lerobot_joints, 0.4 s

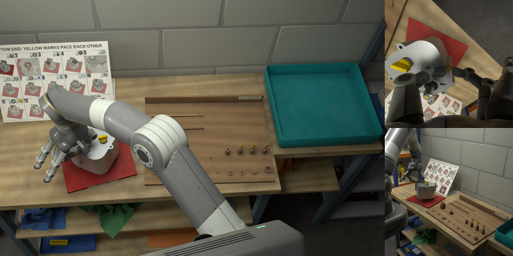R joints -30 51 11 69 -30 71 -95, 612 404 165, 0 0 -100, -46 89 0, 12, tips 0 -19 157, 30 123 159, 0 16 160, -30 123 158. Torso joints 865. Base. Camera -160 240 1441, 52 -15 -84, -21 -98 4
{"j1.pos": -29.9, "j2.pos": 51.2, "j3.pos": 11.1, "j4.pos": 69.3, "j5.pos": -29.7, "j6.pos": 71.3, "j7.pos": -95.4, "grip.pos": 8, "thumb_x.pos": 0.0, "thumb_y.pos": -18.6, "thumb_z.pos": 157.4, "index_x.pos": 30.3, "index_y.pos": 122.6, "index_z.pos": 158.7, "middle_x.pos": 0.0, "middle_y.pos": 16.5, "middle_z.pos": 159.9, "ring_x.pos": -30.3, "ring_y.pos": 122.8, "ring_z.pos": 158.3, "t1.pos": 865.2, "forward.pos": 0.0, "left.pos": 0.0, "turn_left.pos": 0.0}

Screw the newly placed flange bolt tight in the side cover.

{"j1.pos": -30.1, "j2.pos": 51.3, "j3.pos": 10.8, "j4.pos": 69.2, "j5.pos": -29.5, "j6.pos": 71.3, "j7.pos": -94.3, "grip.pos": 1, "thumb_x.pos": 0.0, "thumb_y.pos": -13.6, "thumb_z.pos": 157.4, "index_x.pos": 30.3, "index_y.pos": 124.7, "index_z.pos": 157.5, "middle_x.pos": 0.0, "middle_y.pos": 10.5, "middle_z.pos": 159.9, "ring_x.pos": -30.3, "ring_y.pos": 124.4, "ring_z.pos": 156.9, "t1.pos": 865.2, "forward.pos": 0.0, "left.pos": 0.0, "turn_left.pos": 0.0}
